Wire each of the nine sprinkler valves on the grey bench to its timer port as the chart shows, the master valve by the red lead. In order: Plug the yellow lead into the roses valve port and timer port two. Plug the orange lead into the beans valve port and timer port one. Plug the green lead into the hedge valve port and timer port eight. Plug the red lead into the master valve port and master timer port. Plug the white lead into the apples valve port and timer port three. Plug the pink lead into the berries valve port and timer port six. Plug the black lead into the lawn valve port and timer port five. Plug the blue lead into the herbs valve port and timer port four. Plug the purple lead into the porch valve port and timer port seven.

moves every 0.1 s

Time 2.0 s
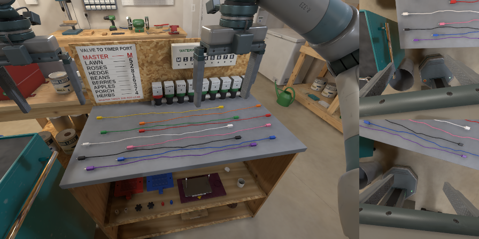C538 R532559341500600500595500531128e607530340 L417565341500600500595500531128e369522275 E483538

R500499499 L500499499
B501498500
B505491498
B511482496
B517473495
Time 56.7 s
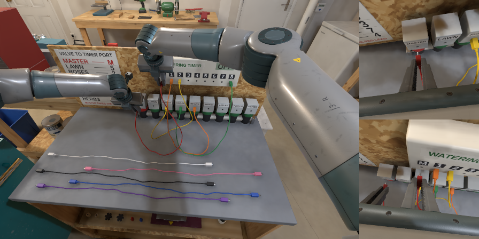C544 R483603411503587550600500494013e553537331 L448640407503587550600500494013e386552321 E504544

hold
hold
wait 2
R502499498
L502498498
hold
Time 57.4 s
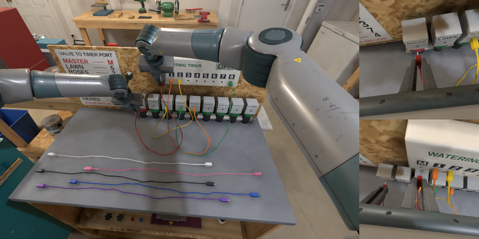C544 R483603411503587550600500494013e553537331 L448640407503587550600500494013e386552321 E504544

R502499498 L502498499
hold
hold
hold
R501498504 L501498504
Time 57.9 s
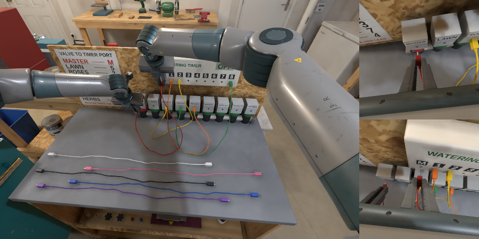C544 R483603411503587550600500494013e553537331 L449640407503587550600500494013e386552321 E504544

R502498509 L502498509
R502499512 L502498512
R502499512 L502499512
R502499511 L502499511
R501498510501500500500 L502499510e510500506
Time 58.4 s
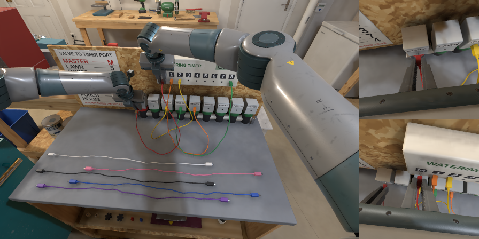C544 R483603416503587549600500494013e550538331 L449640411503587549600500494013e388552323 E504544

R502499510 L501499510
R502499511 L501499511
L501499510
L501499509
hold
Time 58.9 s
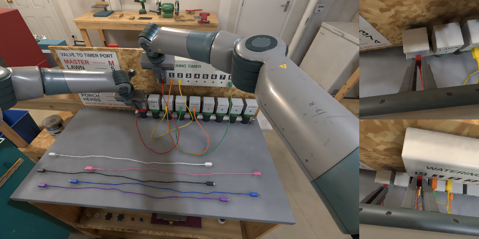C544 R484604419503587549600500493013e547540332 L449641414503587549600500494013e391553325 E504544

hold
R501499501 L501499503
R501499499502500500517 L501499501502500500518
L501499500
hold
hold
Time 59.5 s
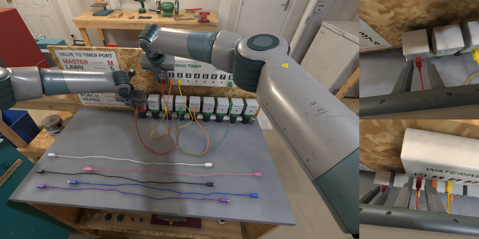C544 R484604418504587549600500493030e548540330 L449641413503587549600500494031e390553323 E504544

R501495493 L500496494
R501494485 L500493486
R500493476 L499490476
R499491465500503500500 L498485463500496500500
R498490455499507500500 L497480452500491500500e483488488
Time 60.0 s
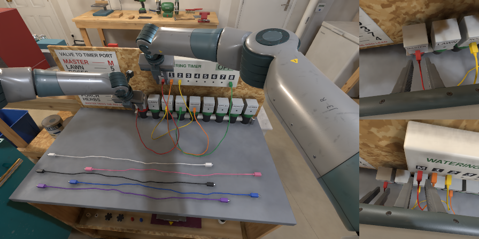C544 R483602412504586550600500493030e552537331 L449639407503586550600500494031e386551321 E504544

R501491448499513500500 L495478444500485500500e484485488
R506495446499518500500 L492478441499481500500
R513504448500521500500 L484481442499478500500
R520513452500523500500 L474485446499477500500
R526522457499523500500 L462492454499476501500
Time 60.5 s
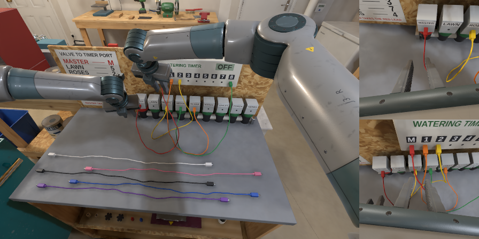C544 R486601392515586548595500470030e555531331 L444630385491586549598499520031e378546315 E504544

R530526461499524500500 L452499462499476501500e478502481
R532529464499523500500 L444505471499476501500e475504478
R533531466499523500500 L441509477500476500500e476507477
R533531467499523500500 L440511480500476500500e477507477
R534531468499523500500 L440511482500476500500
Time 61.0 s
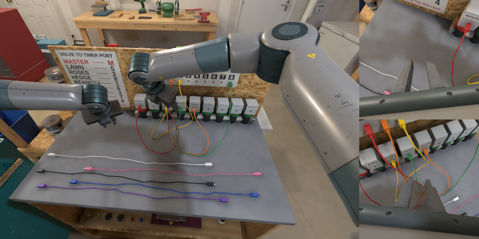C544 R498613378529587541581501441030e560535332 L422633373475587543586499551031e368548306 E504544

R534531468500523500500 L439510483500476501500
R534532469500523500500 L439511483499476501500
R533531468500523500500 L439511483500476501500
R533531469499523500500 L439511483500476500500e483506477
R533531468499523499500 L439510483500476500500e484505478
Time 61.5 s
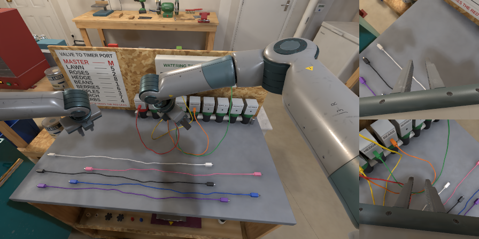C544 R512627366540587529557501418030e566543333 L397638366462587532564500577031e359552295 E504544

R534531468499523499500 L440510483500477500500e486504479
R534532468500522500500 L440511483500477501500e487506480
R533532469500522500500 L440513483500477501500e489506482
R532533469500522500500 L441516483500476501500
R531533471500523500500 L444519484500477500500
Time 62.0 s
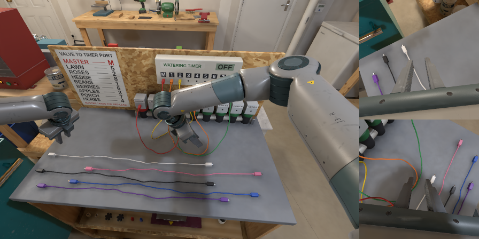C544 R526640353548587515529501404030e573553333 L372643359453587517535500594031e353553286 E504544

R529535473500522500500 L449525485500478500500
R526535476500520500500 L457527487500480500500
R521530480499516500500 L467525490500484501500
R515524485499511500500 L477520493500489501500
R509513491 L487511495
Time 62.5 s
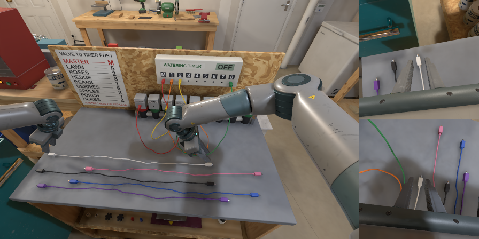C544 R535653344550587501503500400030e580563332 L355654354450587504509501600031e352558283 E504544

R505506494500503500500 L494505497
hold
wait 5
R500499499
hold
R500499500
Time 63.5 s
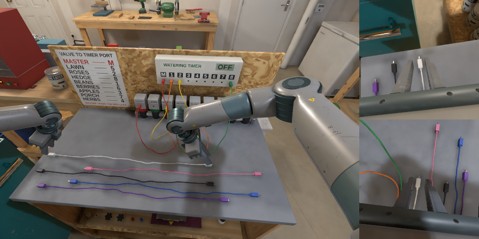C544 R536655343550587500500500400030e581565332 L353655354450587503507501600031e352559283 E504544

hold
hold
hold
R501508499 L502507499
R501517499 L502516499501499500500e506505510
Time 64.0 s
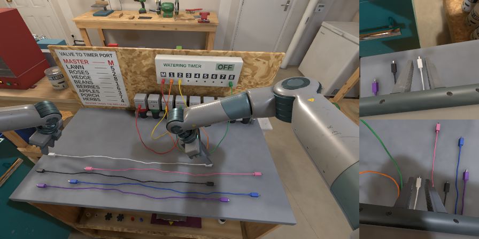C544 R536656344550587500500500400030e581565332 L353656354450587503507500600031e352559284 E504544

R501524499 L502523499
R501523500 L501522499500499500500
R501519500 L501518499500499500500
R501513499 L500512499
R501507498 L501507499
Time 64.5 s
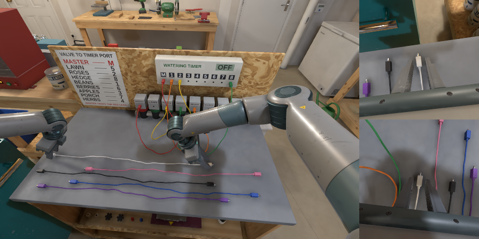C544 R536665344550586500500500400030e579571331 L353665354450587502505500600031e354562287 E504544

R501503499
hold
R500500499500500500470 L501498499500500500470
hold
hold
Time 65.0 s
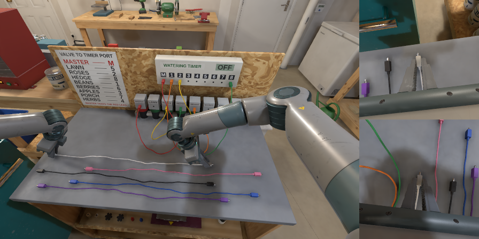C544 R536666344550586500500500400013e579572331 L353666354450587502505500600013e354562287 E504544

R501499499
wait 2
R499491499 L504487498
R496483499 L508475498500501500500
R494474499501497500500 L516460499500504500500
R493470499500494500500 L525452500500509500500e496483495
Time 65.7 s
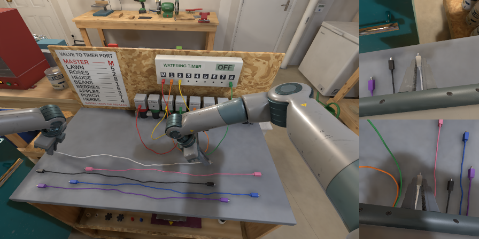C544 R535660344550586501501500400013e579569332 L356658354451587504508500600013e353560285 E504544

R495469500500489500500 L538452504500513500500e500481502
R498469503500485500500 L550457508500516500500
R503472507500483500500 L559466511500517501500
R507474511500482500500 L564472513500518501500
R510476513500482500500 L566477514500518500500
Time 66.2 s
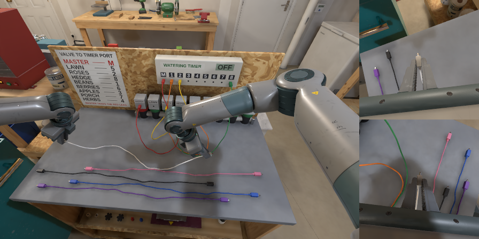C544 R534649347549587512523500403013e580560333 L377642358452586516531500595013e355554288 E504544

R513478515500482500500 L568478515500518500500e522492532
R515480515500482500500e511486499 L568479514499518500500e525490534
R517482516500482500500e520479496 L568479514500518500500e527488535
R518484517500482500500 L568479514500518500500e528489534
R519484517500481500500 L568478514500518500500e532489535
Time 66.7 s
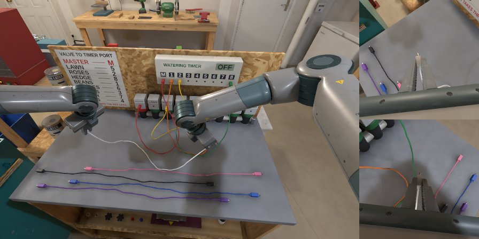C544 R540641354544587524547500412013e588551331 L404634365458586527554500584013e364550301 E504544

R518485517500482500500 L569479514500518500500e534490535
R519486517500481500500 L569479514500519500500e536490534
R519485518500482500500 L569479515500519499500e537488532
R519486518500482500500 L568479515500519499500
R518486518500482500500 L568479514500518499500
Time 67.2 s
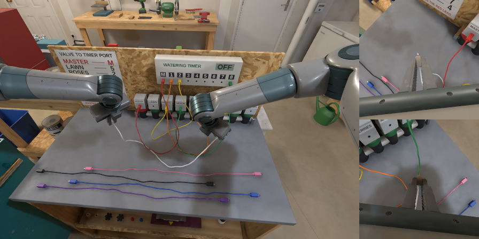C544 R547635361537587534569500427012e599543328 L432626372466587537574500567013e377545315 E504544

R518487518500482500500 L568478514500518500500
R517488520500481501500 L569479514500518500500e542487527
R517491521500481501500 L569479515500519500500
R516493523501481500500 L569479514500519500500
R515495524501482500500 L569478515500519500500
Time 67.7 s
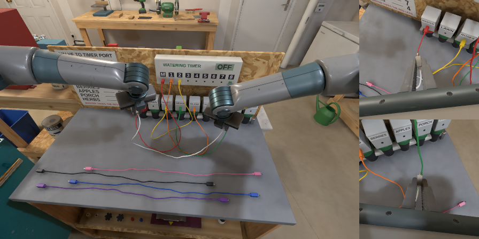C544 R554632370526587543586500448012e611539323 L460617379477587544589501546013e394540326 E504544

R513497525501482500500 L569478514501519499500e544489519
R511499526500482500500 L568479514501519499500e544489517
R509503526500482500500 L568479514501519499500e544489515
R508505526500482500500 L568479514500519500500e545492514
R506507526501481500500 L568479516500518499500e546494513
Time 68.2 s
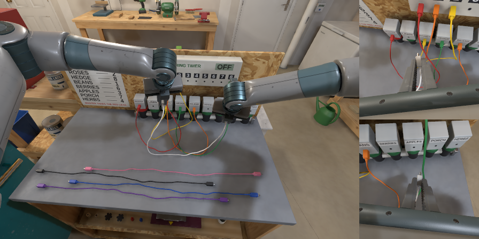C544 R558633382514587547596500471012e618539318 L488609386489587548598501520013e412535333 E504544

R504509526501481501500 L567479518500518499500e545494511
R502510526501483501500 L563481525501518499500
R502512527500485500500 L556484533501518500500
R502512528500490500500 L540489542501515500500
R501512528 L524495546501510499500
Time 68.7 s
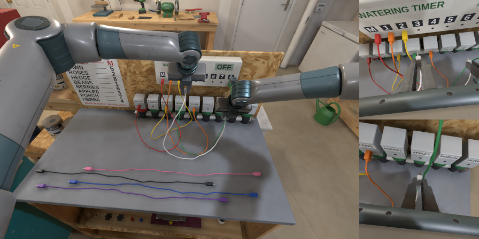C544 R559638393503587549600500493012e621542317 L511603399501587549600501497013e429533337 E504544

R500511524 L510499542
R500508519 L502501533501502499500e514508503
R500504511 L499500519
L499499508
hold
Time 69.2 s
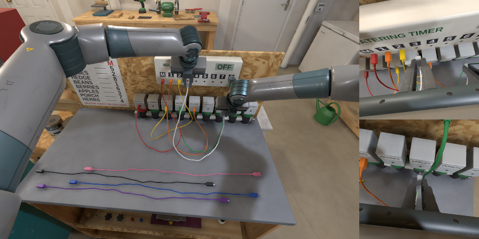C544 R559641399503587550600500493012e618545319 L513603409503587550600500493013e434536338 E504544

hold
hold
hold
hold
hold
R498499499 L497499498
